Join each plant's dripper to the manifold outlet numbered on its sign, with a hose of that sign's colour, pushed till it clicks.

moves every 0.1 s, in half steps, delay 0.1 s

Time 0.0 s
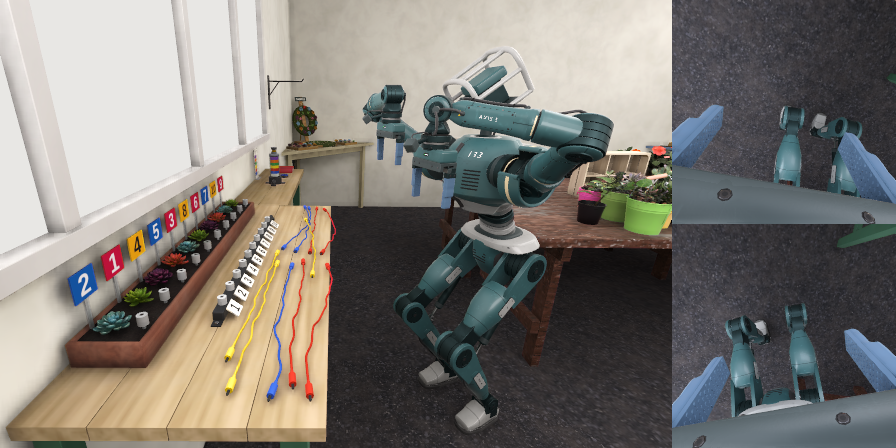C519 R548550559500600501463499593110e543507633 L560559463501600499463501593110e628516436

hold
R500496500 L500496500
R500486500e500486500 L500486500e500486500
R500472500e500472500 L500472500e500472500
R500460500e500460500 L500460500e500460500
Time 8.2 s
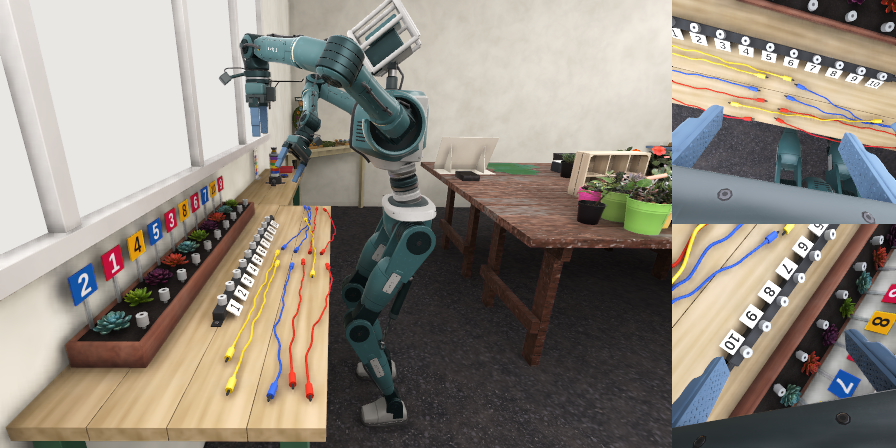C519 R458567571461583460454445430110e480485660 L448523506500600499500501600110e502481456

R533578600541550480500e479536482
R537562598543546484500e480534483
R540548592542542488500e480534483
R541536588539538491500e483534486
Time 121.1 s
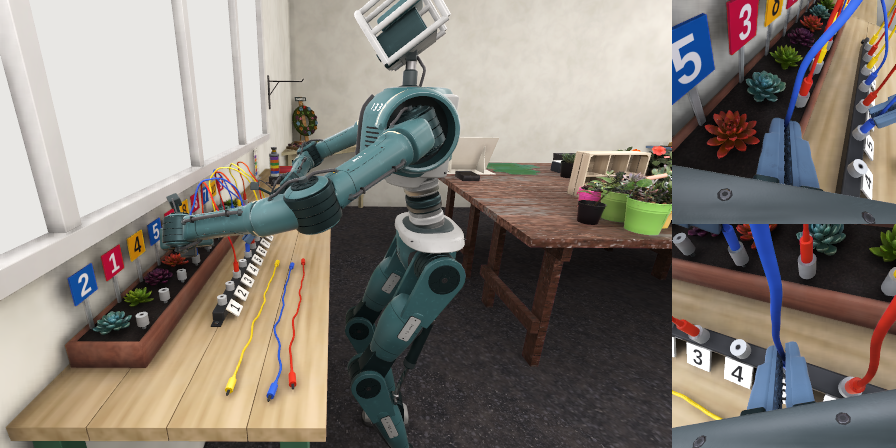C519 R436599494439571465450500587005e479548587 L409590467478548585597500526003e490542399

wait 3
R500494500
R500492500
hold
hold
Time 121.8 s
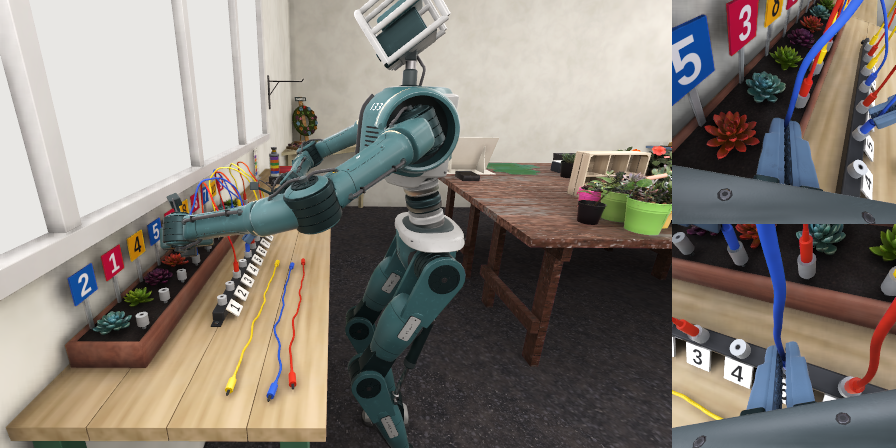C519 R436599494439571465450500587006e479547587 L409590467477548585597500526003e490542399

R500494500499500502515 L500498503500500500518
R500496500 L502500501
R502498501500500500500
R503508503
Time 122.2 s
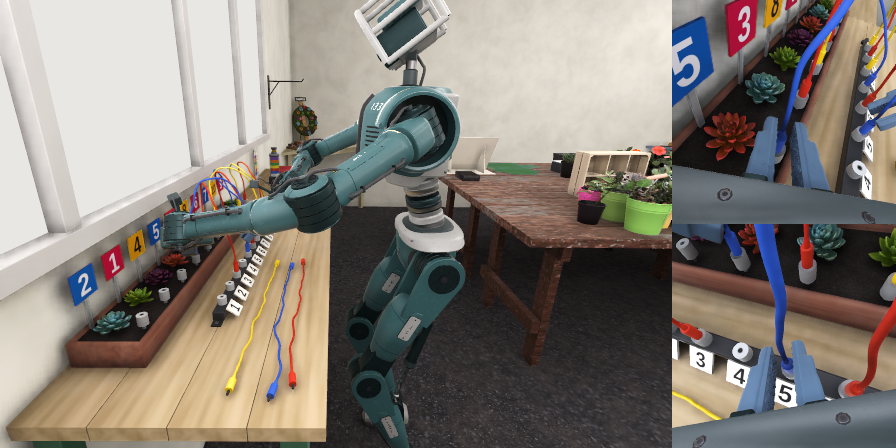C519 R435598493439571465450500587016e479547587 L409590467477548585597500526014e490542399

hold
hold
hold
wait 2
R502502501
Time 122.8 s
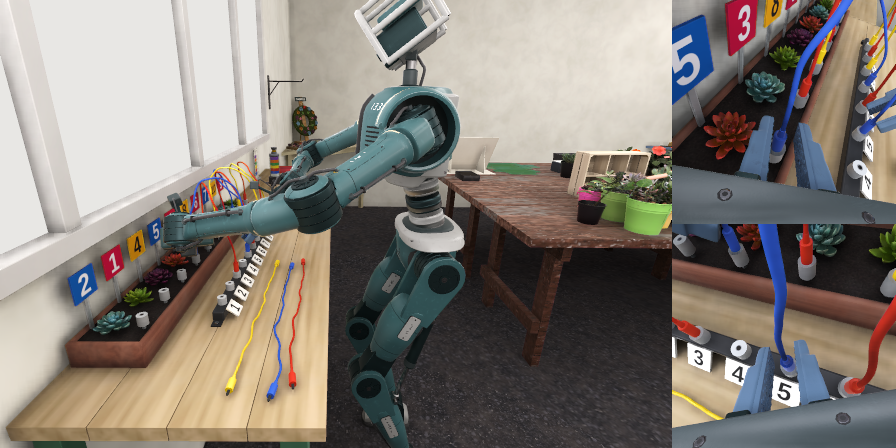C519 R436599494439571465450500587021e479547587 L409590467477548585597500526021e490542399

R500504500
R500504500
hold
hold
